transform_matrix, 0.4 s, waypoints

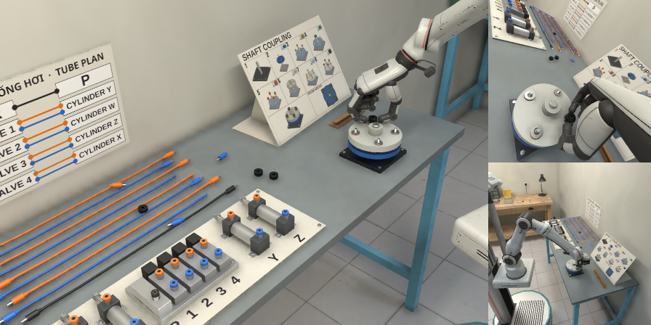R 616 52 76, 0 0 -100, 56 83 0, 15, tips 25 40 154, 26 89 156, 9 63 99, -14 59 88, -31 59 79. Base. Camera -411 1036 880, 73 -39 -56, -50 -87 -4
matrix: -0.831 0.557 0.002 0.616 0.557 0.831 0.004 0.052 0.001 0.004 -1.000 0.076; gripper: 0.015; thumb: 0.025 0.040 0.154; index: 0.026 0.089 0.156; middle: 0.009 0.063 0.099; ring: -0.014 0.059 0.088; little: -0.031 0.059 0.079
base: 0.000 0.000 0.000

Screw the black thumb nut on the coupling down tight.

matrix: -0.830 0.557 0.002 0.616 0.557 0.830 0.003 0.051 0.000 0.004 -1.000 0.076; gripper: 0.004; thumb: 0.009 0.048 0.153; index: 0.040 0.081 0.155; ring: -0.014 0.059 0.087; little: -0.030 0.059 0.078
